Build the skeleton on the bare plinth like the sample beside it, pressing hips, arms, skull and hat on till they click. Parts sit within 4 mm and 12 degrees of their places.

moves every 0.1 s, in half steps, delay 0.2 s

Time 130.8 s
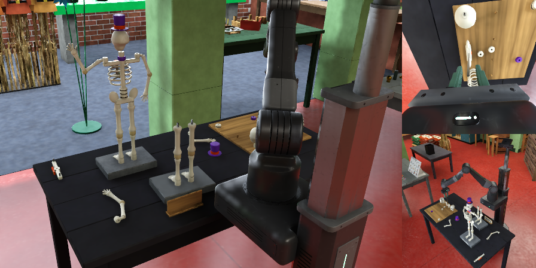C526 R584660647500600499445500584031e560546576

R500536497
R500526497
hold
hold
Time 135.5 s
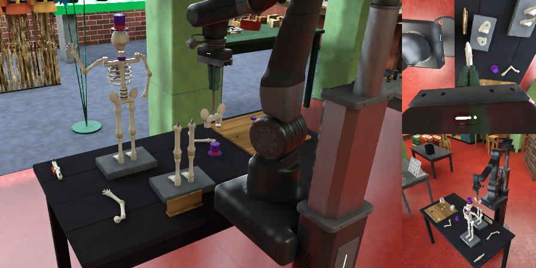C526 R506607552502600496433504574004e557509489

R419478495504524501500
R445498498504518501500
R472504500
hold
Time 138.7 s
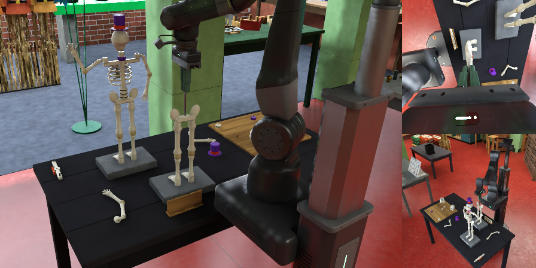C526 R486609551500600500451500587004e547509497

R497528500
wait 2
R500524500
R500518500
R501512501
R500508500499500501500
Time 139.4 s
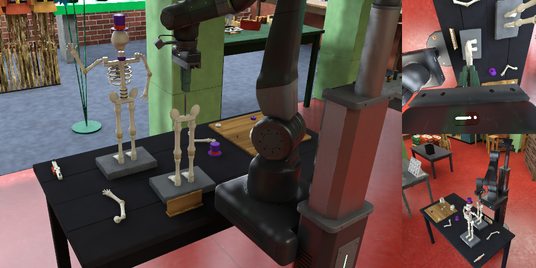C526 R486609551500600500451500587004e547509497

R500504500
R500500500
R500498500
hold
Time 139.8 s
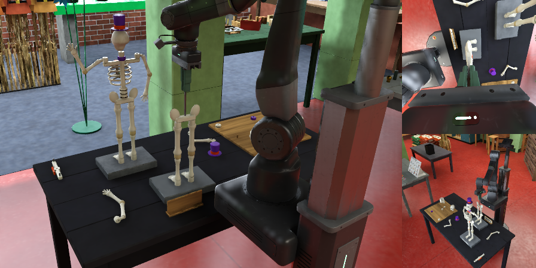C526 R486609551499600500451500587004e548509496

R500496500
hold
hold
R500498500
hold
R500500500
R500500500500500500514
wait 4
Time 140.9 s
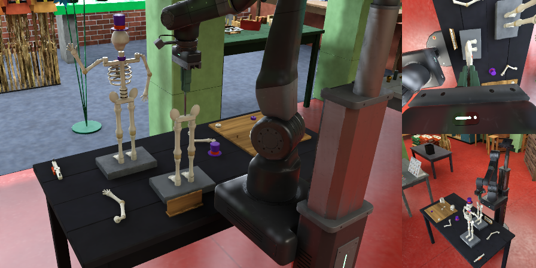C526 R486609551499600500451500587004e548509496

hold
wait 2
R501468501
R506440506500500497500
R525456531504496490500
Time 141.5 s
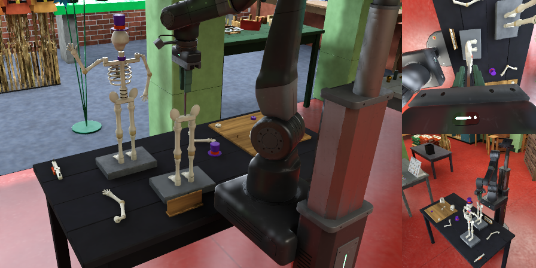C526 R486609551500600500451500587018e548509496

R545494563509492483500
R557524584513488479500
R560538589514488475503
R556544591514494475500
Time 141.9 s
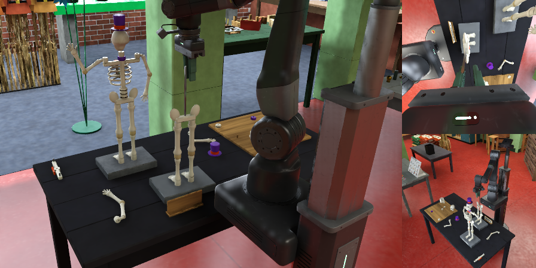C526 R491602557506600503448500586018e549509496

R549550592514500475507
R540554595519506476500
R532556595520510477506
R523558595520516480500
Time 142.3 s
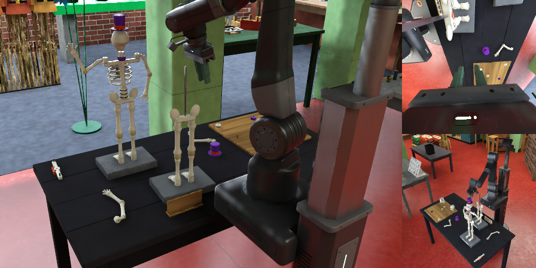C526 R502610577523596513445502583025e538510505

R515562595521520482506
R511564593524520485500
R508562593524520487504
R509562592520516489500
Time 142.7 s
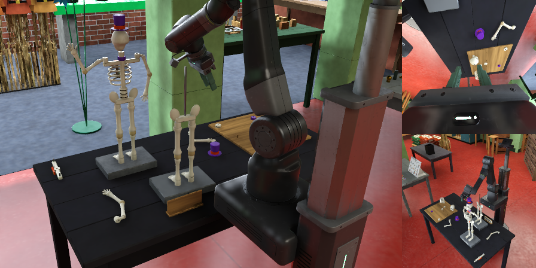C526 R507621594537590521453499588037e524516522

R511564591516510490503
R512566589513504493500
R512566589510500493500
R515566589506496494500
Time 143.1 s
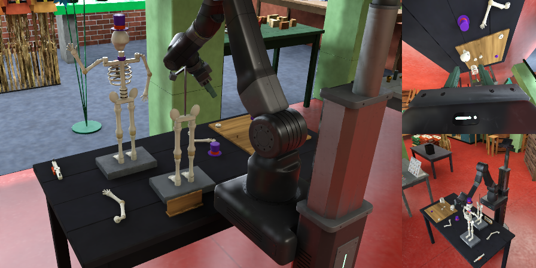C526 R509636617550582528465489593044e513527541

R515566589501492496500
R516566588499488499500
R518568586496486499500
R519568585494484497500
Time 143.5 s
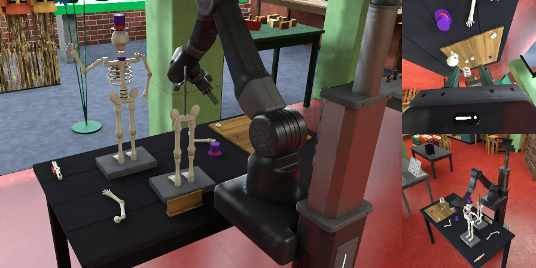C526 R512650636553579532463488592044e508540558

R518568586494482497500
R518568586492480497500
R519568585492480497500
R519566582494482497500
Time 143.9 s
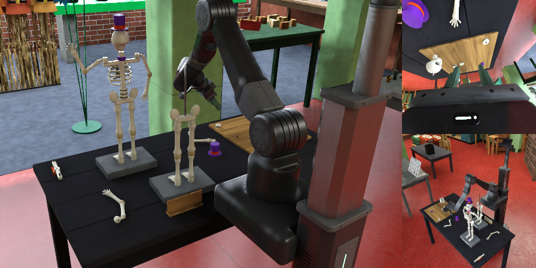C526 R516664655551579534453492588044e508555572

R516560576496484499500
R512550564496486499500
R508536545496490499500
R506518523499494499500
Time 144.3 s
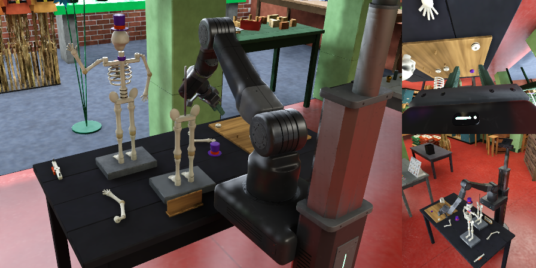C526 R520677670549580536443498582044e510573584

hold
hold
hold
R499498499
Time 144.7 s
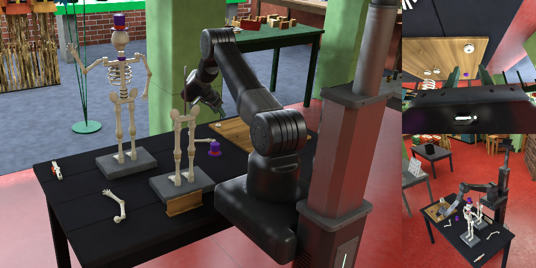C526 R521684679547580537438501578044e511580588

hold
R499510499
R497530500
R497546500
R497548500501498501500
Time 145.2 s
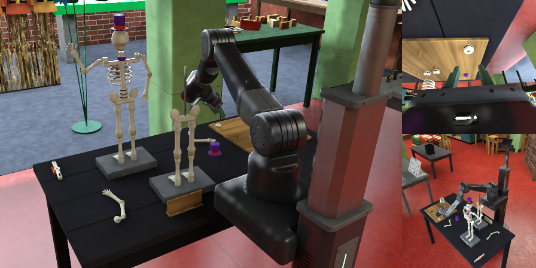C526 R521685679547580537438501578044e511581588

R499544499
R500538497
R499526499
hold
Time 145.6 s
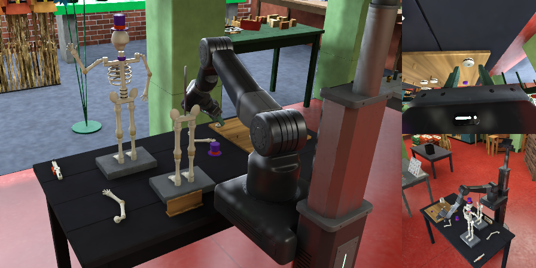C526 R521696679547580538437500578044e510588590

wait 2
R500498497500500500460
R500498497500500500460
R501498499500500500460
hold
